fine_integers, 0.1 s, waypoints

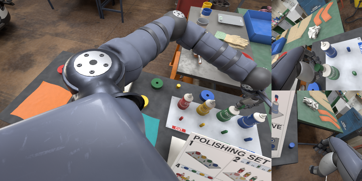R 507 -423 973, 0 0 -100, 98 22 0, 46, tips 15 16 124, 21 77 125, 4 77 125, -12 78 122, -27 80 109. L 608 64 1008, 0 0 -100, -95 30 0, 17, tips 15 -29 124, 24 -61 125, 6 -62 125, -10 -41 61, -22 -40 55. Base. Head 65 58. Camera 79 62 1498, 22 48 -85, 91 -42 0
50742,-42280,97290,-19617,-24517,-27,4596,1475,1640,12445,2096,7743,12530,407,7728,12484,-1241,7821,12174,-2738,8043,10927,60822,6447,100752,18573,-25309,32,1736,1458,-2932,12448,2401,-6123,12539,578,-6211,12530,-973,-4109,6066,-2159,-3999,5501,0,0,0,11354,10132

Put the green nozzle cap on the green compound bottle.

50755,-42274,97301,-19603,-24427,-84,4598,1467,1634,12443,2093,7831,12519,408,7746,12488,-1244,7817,12174,-2719,8050,10907,60811,6423,100438,18573,-25310,143,229,1464,-3366,12346,2320,-5993,12555,574,-5992,12441,-1005,-4118,6043,-2112,-4005,5472,-1,0,-11,11308,10127
